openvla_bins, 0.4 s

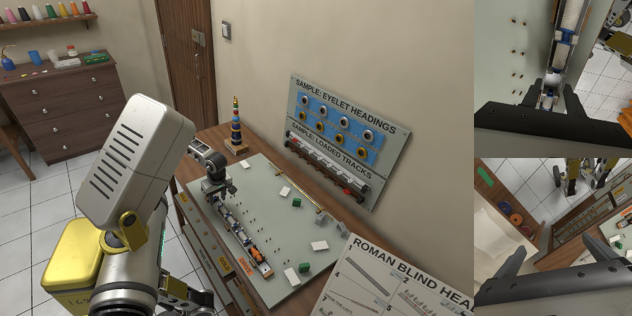R 11 378 401, 1 77 64, -11 -63 77, 110. L -79 166 1046, -3 73 69, -85 34 -40, 43. Base. Camera 862, -1 -77 -64

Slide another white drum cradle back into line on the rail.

128 128 128 128 128 128 255 139 139 115 135 126 132 99 128 128 128
